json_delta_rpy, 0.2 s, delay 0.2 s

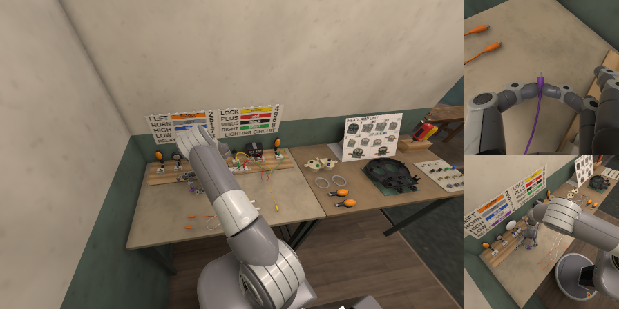R 608 101 56, -12 73 -68, 91 35 21, 4, tips 0 -16 159, 30 96 176, 0 11 161, -30 94 176. Base. Camera 14 123 889, 64 -29 -71, -41 -91 0

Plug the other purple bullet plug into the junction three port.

{"arm": {"position": {"x": 7.8, "y": -14.3, "z": 8.7}, "rotation": {"roll": -7.3, "pitch": -8.6, "yaw": 7.3}, "grip": 0.00}}
